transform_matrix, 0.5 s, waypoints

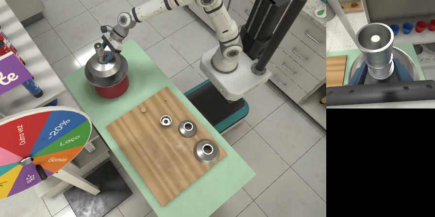R 692 -261 253, 75 3 -67, 4 -100 0, 56. Base. Camera 863 546 1274, -24 -36 -90, -83 55 0
matrix: 0.665 0.040 0.745 0.692 0.027 -0.999 0.030 -0.261 0.746 0.000 -0.666 0.253; gripper: 0.056
base: 0.000 0.000 0.000

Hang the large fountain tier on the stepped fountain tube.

matrix: 0.665 0.041 0.746 0.692 0.027 -0.999 0.030 -0.261 0.746 0.001 -0.666 0.214; gripper: 0.043
base: 0.000 0.000 -0.001
